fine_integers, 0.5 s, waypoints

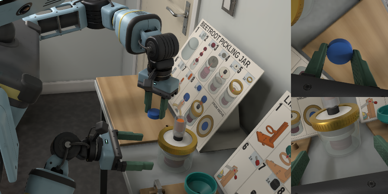R 459 -59 57, 98 -1 -17, -2 -100 -1, 110. L 525 71 93, 0 0 -100, -65 76 0, 40. Base. Camera 228 -792 690, 25 82 -52, 97 -25 8
45923,-5891,5653,24017,-267,20187,10957,52517,7059,9329,-10853,29479,-47,4034,0,0,0

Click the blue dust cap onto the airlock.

45919,-5900,5645,24021,-267,20181,10957,53168,4323,17881,-6628,30728,18,3054,1,15,1
